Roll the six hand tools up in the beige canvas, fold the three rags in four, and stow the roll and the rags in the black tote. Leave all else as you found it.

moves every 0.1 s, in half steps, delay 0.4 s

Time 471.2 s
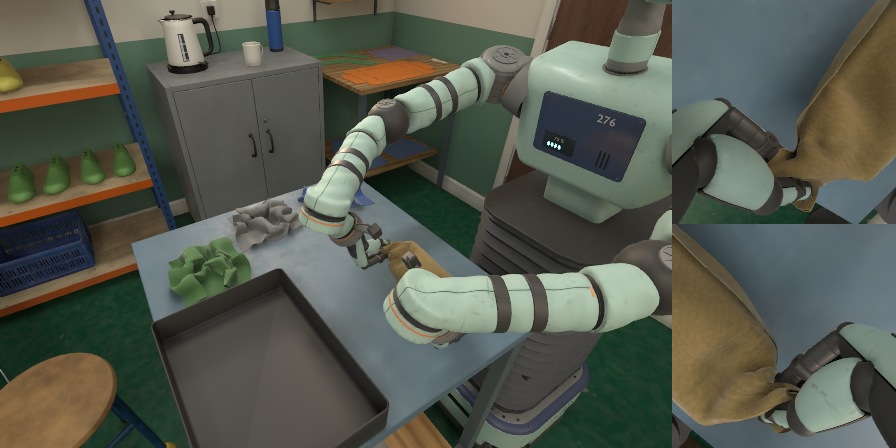C537 R523624394581528551476596485000t511531605i517542605m502541605e525575441 L550624348581528551527404509000t513471605i518458605m504460605e595580331

hold
L503498502
L502498501
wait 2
L503496502
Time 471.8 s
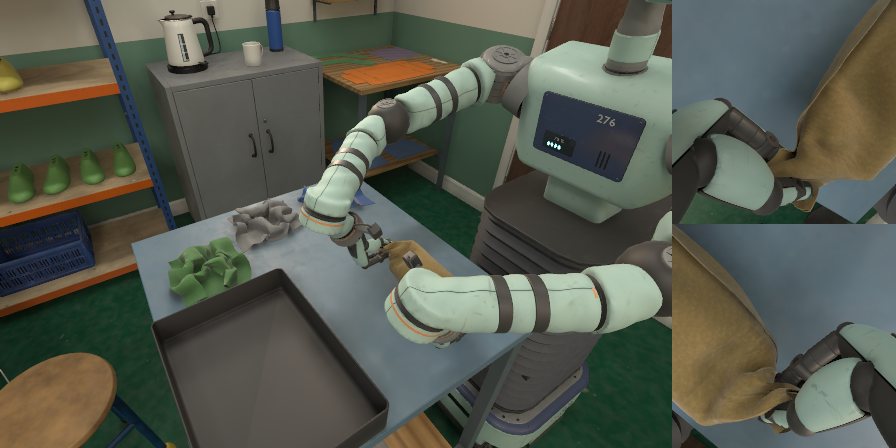C537 R523624393581528551477596485000t511531605i517542605m502541605e525575441 L550624348581528551527404509000t513471605i518458605m504460605e595580330

hold
R503494502499500502500 L503494502499500502500
R502492501496500507500 L502492501496500507500
R499490502492500514500 L502490501492500514500e510496485
R497488501487500520500 L501488498488500519500e518494476
R498486499485500524500 L499488497488500523500
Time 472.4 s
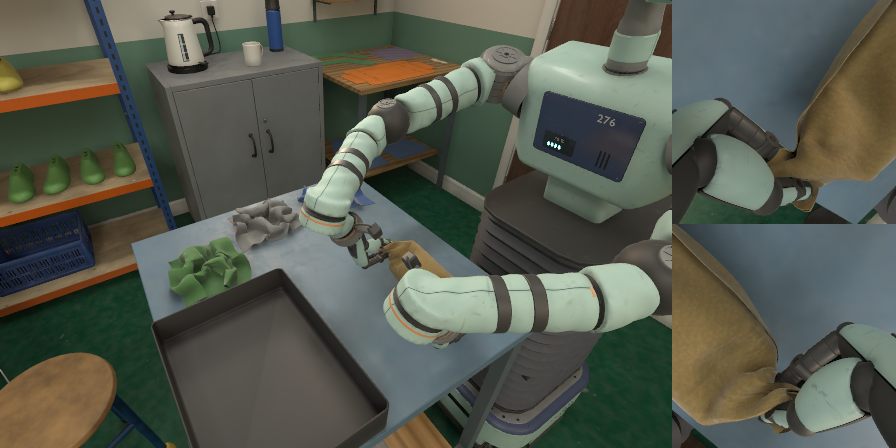C537 R523624393581528551476596485000t511531605i517542605m502541605e525575441 L550624348581528551527404509000t513471605i518458605m504460605e595580331

R498486499483500523500 L498488499487500525500
R498486499483500523500 L498486499485500524500
R498488499485500524500e493508526 L498486499485500524500
R498488499486500522500 L498486499485500524500
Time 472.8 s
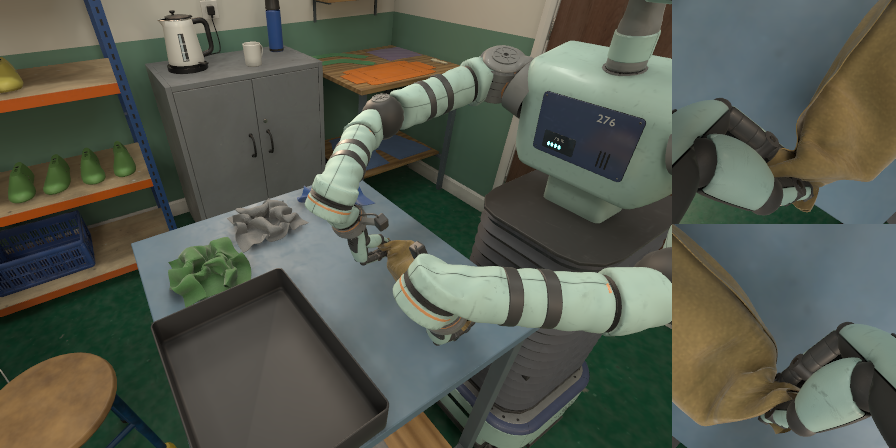C537 R522623393577541549465591478000t511531605i517542605m502541605e522574446 L549623348578541548538409516000t513471605i518458605m504460605e598579327

R498488499486502522500 L499488497485500524500
R498488499485500524500 L498488499485500524500
R496488500485500524500 L498490499485500524500
R496490500485500524500 L497490498487500525500
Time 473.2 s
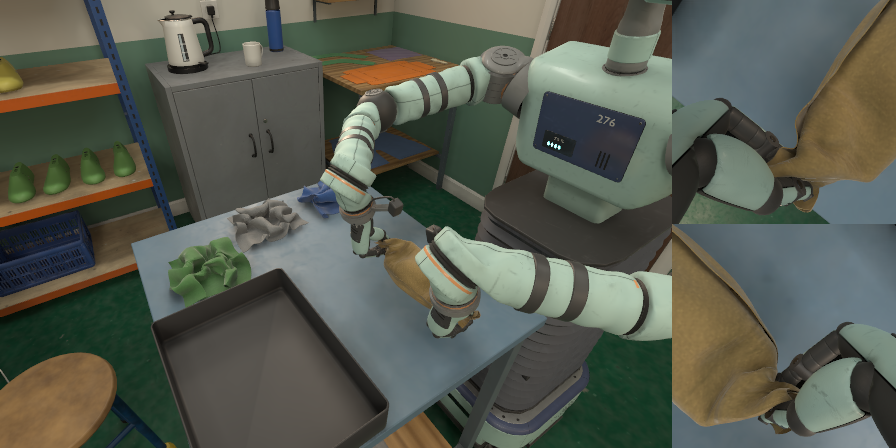C537 R521622392568560543449580468000t511531605i517542605m502541605e519574454 L548622347568560542554420526000t513471605i518458605m504460605e604581321

R497490498483500523500 L496490495487500525500
R495490497483500523500 L495490497486500522500
R497492498485500524500 L497490498485500524500e514520500
R497492498485500524500 L497492498485500524500
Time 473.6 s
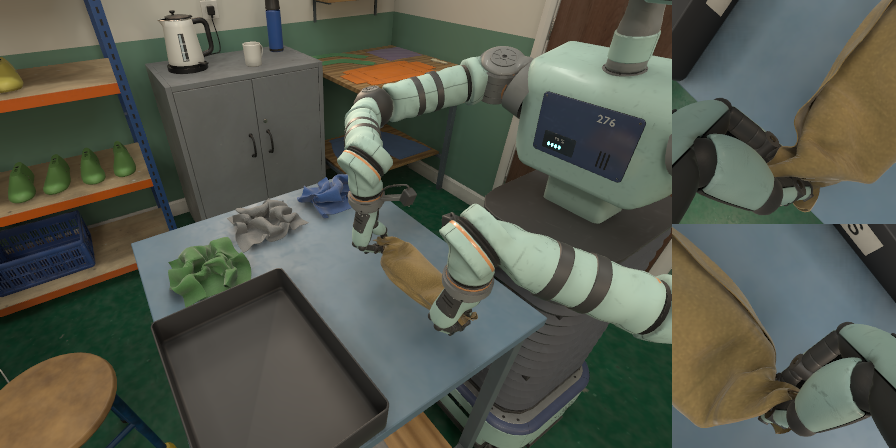C537 R519620391555576535436565460000t511531605i518542605m502541605e518574460 L547621346556576534568435534000t513471605i518458605m504460605e609582318

R495490497485500524500 L497492498485500524500
R495492497485500524500 L496492495485500524500
R497492498485500524500 L496492495485500524500
R497492498485500524500e503520514 L497492498485500524500
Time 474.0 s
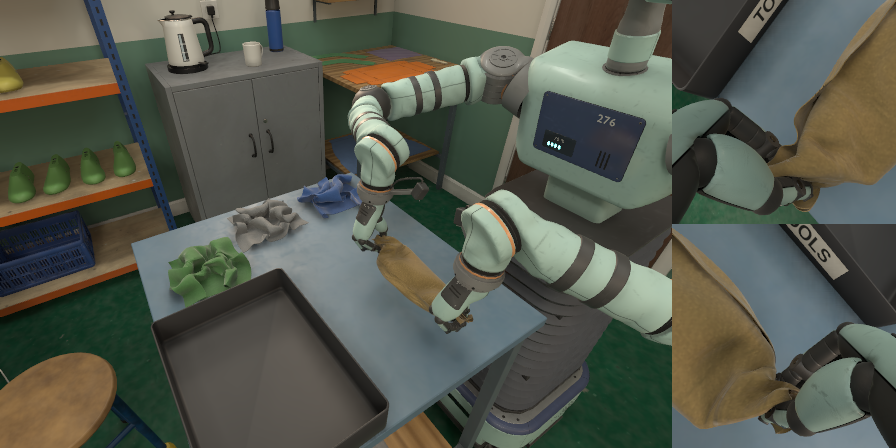C537 R518620390540588525426547453000t511532605i518542605m502541605e517575465 L545620345540588525578453540000t513471605i518458605m504460605e613586316

R497492498485500524500 L497492498485500524500
R495492497485500524500 L497492498485500524500
R495492497485500524500 L495494497485500524500e515532507
R495494497485500524500 L495494497485500524500
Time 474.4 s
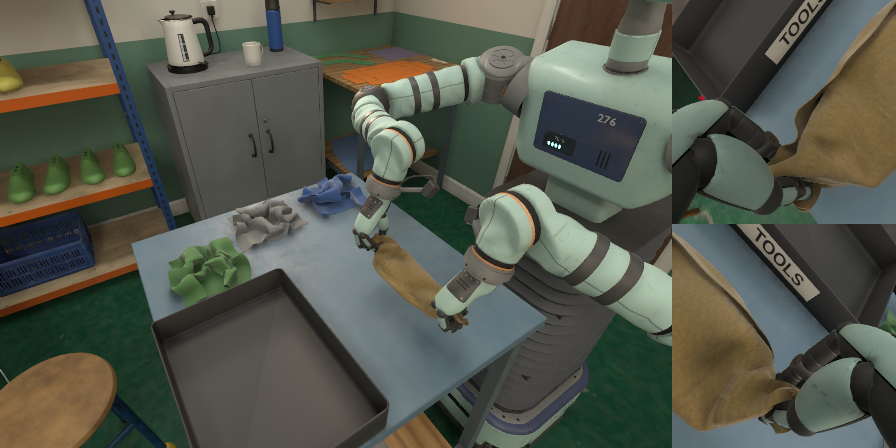C537 R516619389523596514419527449000t511532605i518542605m502541605e517577469 L543619344524596515585472545000t513471605i518458605m504460605e616589315

R492496497485500524500 L493494496484500525500
R492494497484500525500 L492494495484500525500
R492496495484500525500 L492496495485500524500
R490496494485500524500 L492496495485500524500
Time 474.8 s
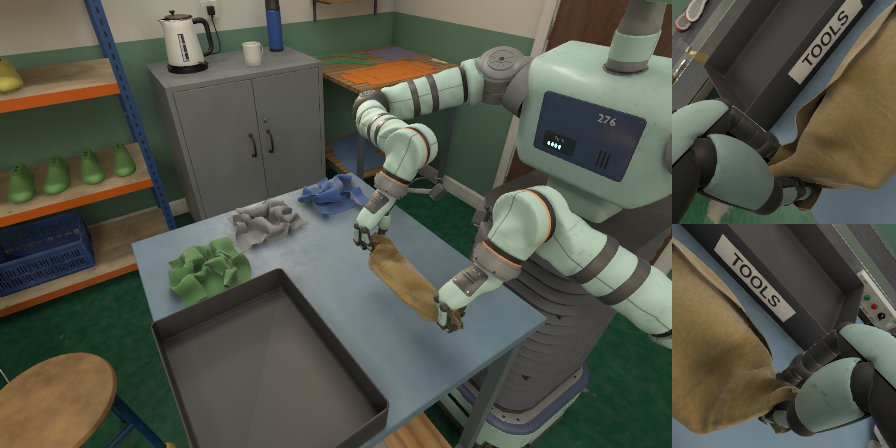C537 R514618388506600503415506447000t511532605i518542605m502541605e518581472 L541618343506600503588493547000t513471605i518458605m504460605e620594315

R490496494485500524500 L492498495485500524500
R490498494485500524500 L490498494485500524500
R490498494485500524500 L490498494484500525500
R490498494484500525500 L491498492484500525500
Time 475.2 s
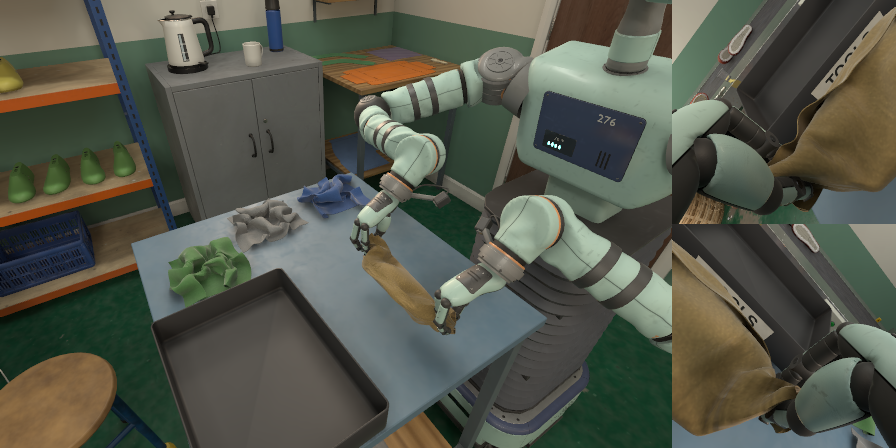C537 R510618386485598490417482448000t511532605i518542605m502541605e519586475 L537618341485598490587518546000t513471605i518458605m504460605e625600316

R490498494484500525500 L491500492485498524500
R492498495485500524500e505512503 L490498494487498525500
R492498495485500524500e505512503 L490498494486500526500
R492500495484500525500e506516501 L493498493484500525500
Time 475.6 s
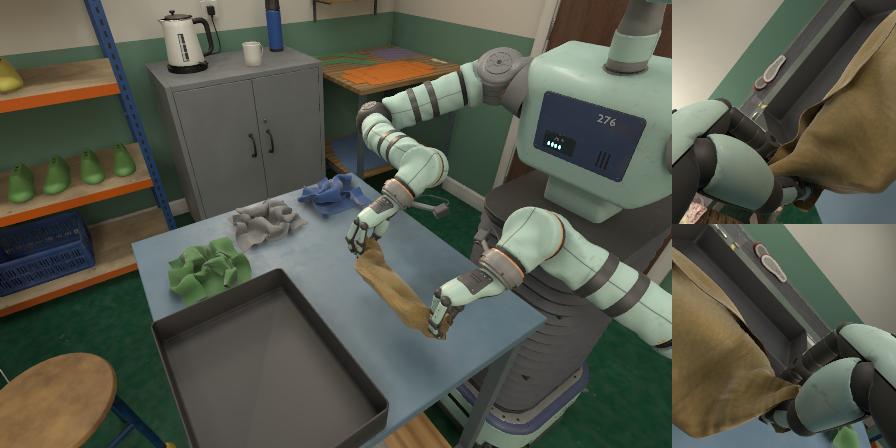C537 R507618384469593481421464451000t511532605i518542605m502541605e520589476 L534618339469593480583536543000t513471605i518458605m504460605e627602316

R493500496484500525500e507516500 L493500496485500524500
R493498496484500525500 L493500496485500524500
R493498496485500524500 L492498495484500525500
R493500496485500524500 L493500496484500525500
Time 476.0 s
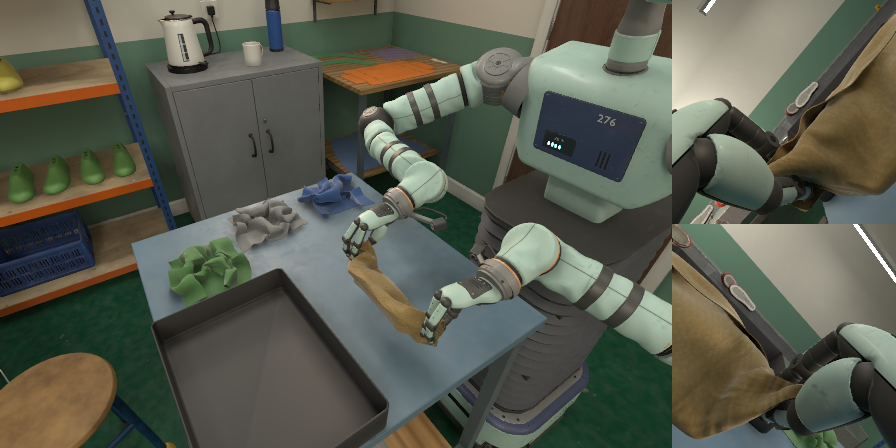C537 R504618382453583471430444456000t511532605i518543605m502541605e522592478 L531618337453583470574556538000t513471605i518458605m504460605e630605317

R493500496485500524500 L493502496485500524500
R493500496487500520500 L495500497487500520500
R496500500490500515500 L497498498490500515500
R499498502494500510500 L498496499494500510500
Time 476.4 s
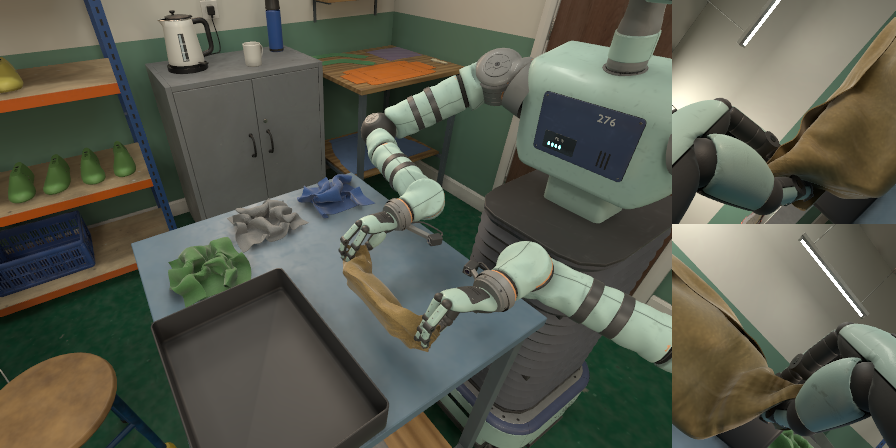C537 R502619380439569462441428463000t511532605i518543605m502541605e524596478 L529618335439569461562572531000t513471605i518458605m504460605e633608318

R500496500
hold
hold
hold
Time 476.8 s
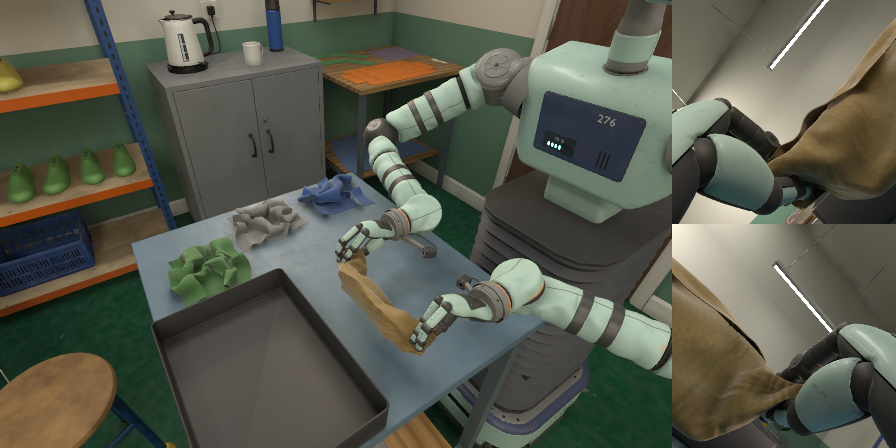C537 R500619379430557457452418470000t511532605i518543605m502541605e525600478 L527619334430557456552582524000t513471605i518458605m504460605e634610320

hold
hold
R502496501 L501496498
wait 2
R502496501
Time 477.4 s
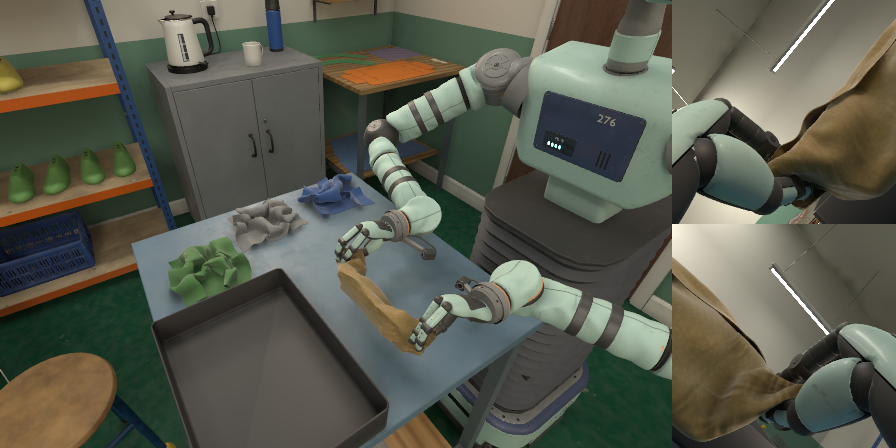C537 R500619379430556456453417470000t511532605i518543605m502541605e526600477 L527619334430556456551583524000t513471605i518458605m504460605e634611320

hold
L503496502
R507496504502500497500e496490500 L507496504502500497500
R512496507505500492500 L512498507505500492500
